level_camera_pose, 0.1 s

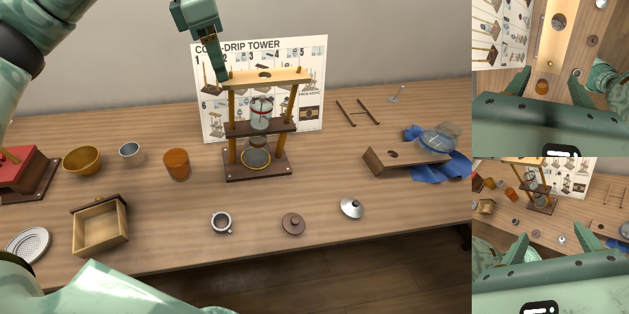R 342 161 181, -48 67 57, 77 0 64, 84. L -31 200 391, 24 97 3, 16 -1 -99, 68. Base. Camera 1329, 0 78 63, 100 0 0
R586540295452567557577500564084 L492550348524597503516499401068 B500500500

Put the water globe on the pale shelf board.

R594548302460566564585499553084 L483552344524597503516499401068
